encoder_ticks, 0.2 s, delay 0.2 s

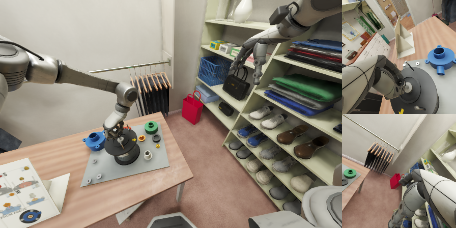R joints 64 84 -17 112 -94 100 -138, 500 -324 527, 0 0 -100, 100 0 0, 104, tips 9 -10 133, 25 112 135, 7 113 135, -11 113 131. L joints 103 43 -122 87 -64 89 -2, 543 215 215, 0 0 -100, 64 -77 0, 16, tips 16 -34 133, 25 -68 135, 7 -66 135, -11 -46 60. Torso joints 764. Base. Camera 139 -13 699, 73 -10 -68, -13 -99 0
2775,3007,1855,3327,983,3186,477,104,9,-10,133,25,112,135,7,113,135,-11,113,131,3225,2536,664,3035,1317,3062,2029,16,16,-34,133,25,-68,135,7,-66,135,-11,-46,60,764,0,0,2048

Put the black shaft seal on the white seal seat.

2776,3006,1854,3327,983,3186,477,104,9,-10,133,25,112,135,7,113,135,-11,113,131,3221,2534,664,3034,1314,3058,2029,1,17,-54,127,23,-56,131,6,-56,131,-11,-46,60,764,0,0,2048
